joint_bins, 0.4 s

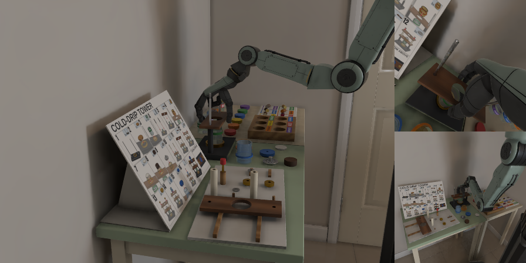R joints 51 16 88 10 -68 -17, 496 -435 129, -1 -1 -100, 82 -57 0, 83, tips 19 5 149, 31 107 150, 8 107 150, -13 49 71. Torso joints 781. Base. Camera 1053 879 529, -33 -89 -30, -94 35 -1

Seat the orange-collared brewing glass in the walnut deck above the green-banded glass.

128 129 133 128 123 129 189 128 128 128 128 128 128 128 128 128 128 128 132 128 128 128 128
